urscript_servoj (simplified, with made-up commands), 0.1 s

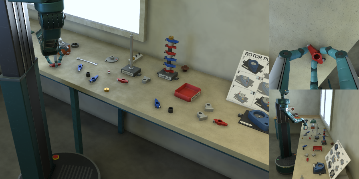R joints -118 37 55 -36 -75 -113, -115 496 18, 0 0 -100, -57 -82 0, 40, tips 0 -29 152, 24 14 152, -25 14 152. Torso joints 691. Base. Camera 596 -1373 1037, -8 84 -53, 99 10 2
servoj([-2.0635, 0.6472, 0.9580, -0.6348, -1.3003, -1.9677])
rq_move(185)
set_thumb([0.000, -0.029, 0.152])
set_index([0.024, 0.014, 0.152])
set_middle([-0.025, 0.014, 0.152])
set_torso([0.691])
set_base([0.000, 0.000, 0.0000])

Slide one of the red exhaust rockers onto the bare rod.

servoj([-2.0635, 0.6468, 0.9555, -0.6362, -1.2968, -1.9653])
rq_move(184)
set_thumb([0.000, -0.029, 0.153])
set_index([0.025, 0.014, 0.152])
